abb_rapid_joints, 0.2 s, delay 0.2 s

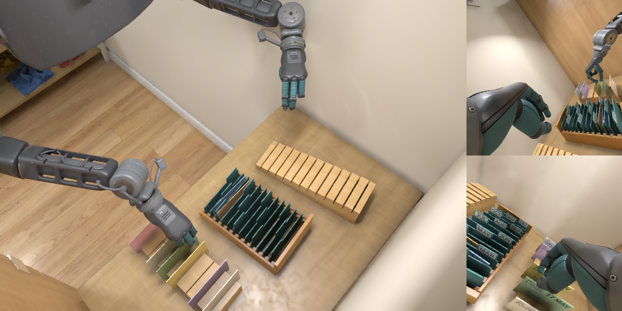R joints -22 20 -31 111 -24 -50 45, 343 -127 157, 7 0 -100, 100 4 7, 9, tips 15 35 125, 24 59 126, 6 59 125, -10 41 66. L joints -36 12 25 117 90 -63 -80, 331 287 292, 35 -37 -86, -60 62 -51, 8, tips 15 -35 124, 24 -58 125, 6 -58 125, -10 -40 66. Torso joints 749. Base. Camera 693 -222 1063, -40 33 -86, 71 70 -7
T_ROB_R: MoveAbsJ [-22.4,20.2,-31.2,111.2,-23.7,-49.5,45.5], vmax, fine, tool0;
T_ROB_R: g_MoveTo 8.8;
T_ROB_R: Set_thumb [15.4,34.9,124.5];
T_ROB_R: Set_index [23.9,58.8,125.8];
T_ROB_R: Set_middle [6.0,58.6,125.1];
T_ROB_R: Set_ring [-10.1,40.6,65.7];
T_ROB_L: MoveAbsJ [-36.1,12.4,24.6,117.4,89.9,-62.7,-80.4], vmax, fine, tool0;
T_ROB_L: g_MoveTo 8.1;
T_ROB_L: Set_thumb [14.8,-35.3,124.1];
T_ROB_L: Set_index [23.9,-58.3,125.0];
T_ROB_L: Set_middle [6.4,-58.5,125.0];
T_ROB_L: Set_ring [-9.8,-39.9,65.7];
Set_torso [749.0];
Set_base [0.0,0.0,0.0];

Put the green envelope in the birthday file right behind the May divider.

T_ROB_R: MoveAbsJ [-21.6,18.8,-31.0,105.4,-25.5,-45.3,47.1], vmax, fine, tool0;
T_ROB_R: g_MoveTo 8.9;
T_ROB_R: Set_thumb [15.5,35.6,124.5];
T_ROB_R: Set_index [23.9,59.1,125.9];
T_ROB_R: Set_middle [6.0,58.7,125.0];
T_ROB_R: Set_ring [-10.1,40.3,65.0];
T_ROB_L: Set_thumb [14.8,-35.1,124.1];
T_ROB_L: Set_index [23.8,-58.0,124.9];
T_ROB_L: Set_middle [6.4,-58.0,124.9];
T_ROB_L: Set_ring [-9.8,-39.9,65.8];
Set_base [-0.2,0.0,0.0];
